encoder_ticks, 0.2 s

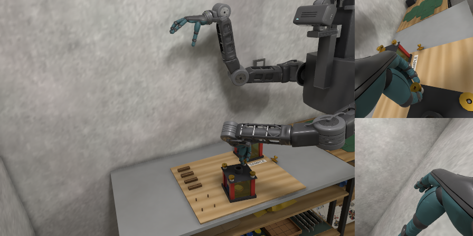R joints 88 13 -10 81 11 -94 8, 666 -286 708, 59 -6 -81, 80 -7 59, 96, tips 15 -12 123, 21 106 124, 4 106 125, -13 107 122. L joints 78 12 -87 60 116 -90 -102, 516 -3 146, 1 -1 -100, 85 53 1, 17, tips 16 -31 124, 24 -63 125, 7 -63 124, -10 -43 56. Torso joints 357. Base. Camera 1069 879 830, -25 -88 -39, -94 31 -10
3050,2201,1939,2968,2168,977,2138,96,15,-12,123,21,106,124,4,106,125,-13,107,122,2933,2179,1054,2730,3366,1023,890,17,16,-31,124,24,-63,125,7,-63,124,-10,-43,56,357,0,0,2048

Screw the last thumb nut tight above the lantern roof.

3051,2201,1939,2967,2169,978,2137,96,15,-12,123,21,106,124,4,106,125,-13,107,122,2960,2059,1006,2584,3332,859,602,2,15,-45,119,23,-56,123,6,-57,122,-10,-43,56,357,0,0,2048
